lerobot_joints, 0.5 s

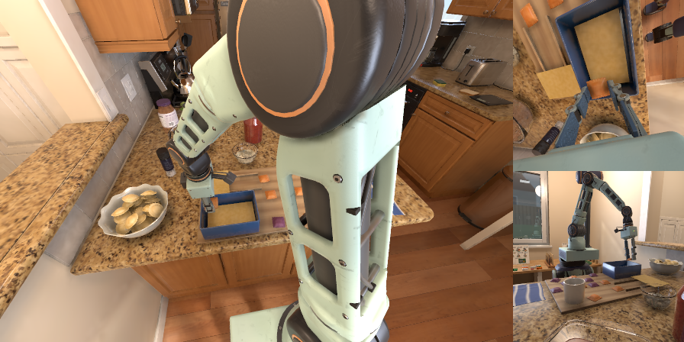R joints -30 13 3 121 -15 35 134, 424 209 1036, 24 -1 -97, -97 0 -24, 42. Torso joints 411. Base. Camera 2 122 1553, 72 -12 -68, -16 -99 0
{"j1.pos": -29.6, "j2.pos": 13.3, "j3.pos": 3.4, "j4.pos": 121.2, "j5.pos": -14.8, "j6.pos": 35.0, "j7.pos": 134.3, "grip.pos": 31, "t1.pos": 411.4, "forward.pos": 0.0, "left.pos": 0.0, "turn_left.pos": 0.0}

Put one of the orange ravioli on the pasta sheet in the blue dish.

{"j1.pos": -29.8, "j2.pos": 16.7, "j3.pos": 2.6, "j4.pos": 121.7, "j5.pos": -16.0, "j6.pos": 31.0, "j7.pos": 135.2, "grip.pos": 29, "t1.pos": 411.4, "forward.pos": 0.0, "left.pos": -0.1, "turn_left.pos": 0.0}
